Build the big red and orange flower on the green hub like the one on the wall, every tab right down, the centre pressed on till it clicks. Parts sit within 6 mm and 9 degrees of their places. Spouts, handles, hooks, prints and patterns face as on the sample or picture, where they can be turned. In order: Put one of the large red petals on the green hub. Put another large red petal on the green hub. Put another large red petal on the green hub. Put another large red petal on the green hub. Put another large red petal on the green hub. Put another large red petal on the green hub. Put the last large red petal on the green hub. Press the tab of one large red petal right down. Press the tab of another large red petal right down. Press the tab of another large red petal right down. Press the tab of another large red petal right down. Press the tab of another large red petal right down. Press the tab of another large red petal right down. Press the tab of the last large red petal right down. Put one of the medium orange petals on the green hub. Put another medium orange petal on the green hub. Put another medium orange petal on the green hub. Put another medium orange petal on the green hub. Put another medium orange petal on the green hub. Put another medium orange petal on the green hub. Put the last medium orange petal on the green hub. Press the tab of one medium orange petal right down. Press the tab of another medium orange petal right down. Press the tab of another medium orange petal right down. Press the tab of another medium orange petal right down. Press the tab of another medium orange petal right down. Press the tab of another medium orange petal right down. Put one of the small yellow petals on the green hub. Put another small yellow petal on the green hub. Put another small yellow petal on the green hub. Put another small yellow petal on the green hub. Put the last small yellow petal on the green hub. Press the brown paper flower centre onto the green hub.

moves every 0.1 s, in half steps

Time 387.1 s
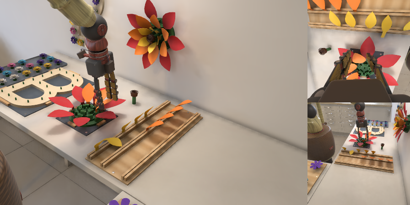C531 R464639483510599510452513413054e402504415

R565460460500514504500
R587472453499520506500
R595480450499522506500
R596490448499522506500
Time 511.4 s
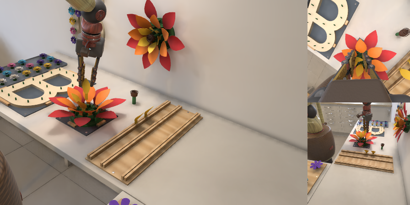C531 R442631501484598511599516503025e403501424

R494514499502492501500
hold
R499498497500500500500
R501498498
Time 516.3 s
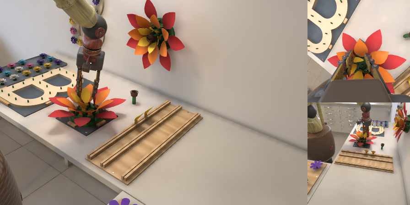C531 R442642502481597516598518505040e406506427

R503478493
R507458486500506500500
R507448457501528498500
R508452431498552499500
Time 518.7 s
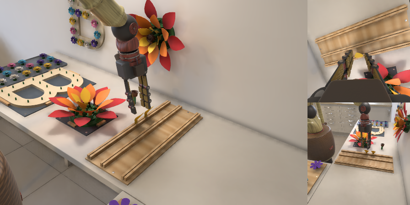C531 R494637473519598497423513437040e417505421

hold
hold
hold
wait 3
R503510499
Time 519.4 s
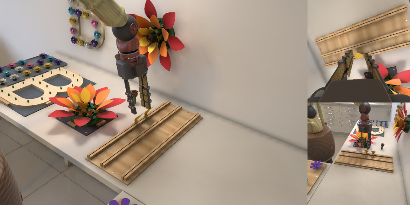C531 R494637473519598497423513437040e417505421

R505522498
R504528495498502499500
R506524496
R504520497
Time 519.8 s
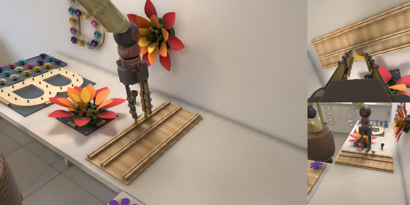C531 R495643473519598496423512438040e420508423

R502516496
R501510498
R501502498
hold
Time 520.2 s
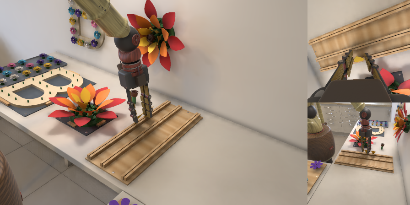C531 R496646473519598496423512438040e421509424

hold
hold
hold
hold
R499496497500500500485
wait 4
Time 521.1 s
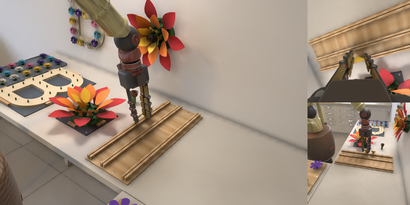C531 R496646472519598496423512438034e421509424

hold
hold
hold
hold
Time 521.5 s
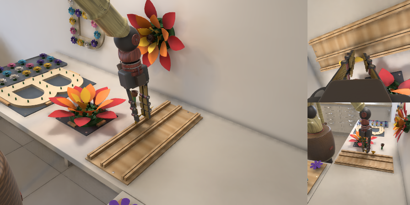C531 R496646473519598496423512438028e421509424

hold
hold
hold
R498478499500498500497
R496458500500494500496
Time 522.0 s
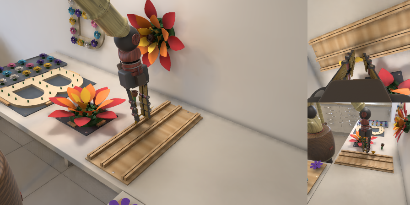C531 R496645473519598496423512437026e421509423

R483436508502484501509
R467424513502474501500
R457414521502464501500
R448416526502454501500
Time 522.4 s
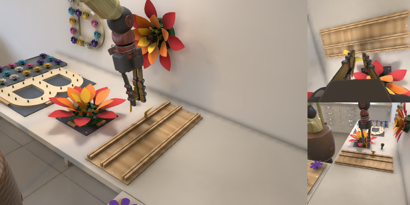C531 R490629476520598501436513424025e412501418

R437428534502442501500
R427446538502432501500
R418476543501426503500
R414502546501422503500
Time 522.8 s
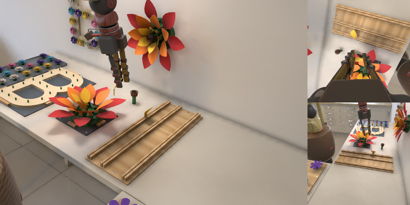C531 R474618484517598511479515403026e401494412

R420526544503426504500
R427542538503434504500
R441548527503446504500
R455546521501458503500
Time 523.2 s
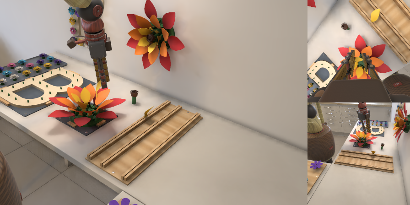C531 R458626493508598518527516405026e399496415

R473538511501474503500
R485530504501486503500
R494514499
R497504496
